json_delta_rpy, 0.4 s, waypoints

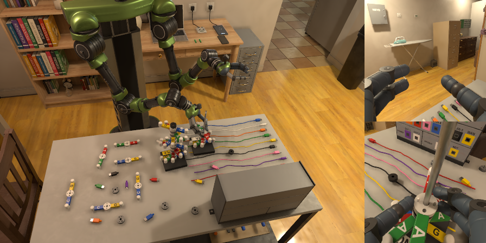R 645 136 890, 86 6 -50, 19 -96 22, 27, tips 0 -23 145, 12 19 146, -12 23 147. L 571 438 1099, 81 58 -2, 58 -81 -14, 43, tips 0 31 145, 12 -30 146, -12 -30 146. Base. Camera 1310 -426 1837, -59 38 -72, 52 85 2

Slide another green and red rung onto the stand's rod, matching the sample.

{"right": {"position": {"x": 0.1, "y": -0.1, "z": -8.9}, "grip": 0.18, "thumb": {"thumb_x": 0.0, "thumb_y": 1.9, "thumb_z": -0.3}, "index": {"index_x": 0.0, "index_y": 1.0, "index_z": 0.0}, "middle": {"middle_x": 0.0, "middle_y": -4.0, "middle_z": -1.0}}, "left": {"position": {"x": 0.0, "y": -0.1, "z": 0.0}, "grip": 0.35, "thumb": {"thumb_x": 0.0, "thumb_y": 0.3, "thumb_z": 0.0}, "index": {"index_x": 0.0, "index_y": 0.4, "index_z": -0.1}, "middle": {"middle_x": 0.0, "middle_y": 0.7, "middle_z": -0.1}}, "base": {"forward": 0.1, "left": 0.1, "turn_left": 0.0}}
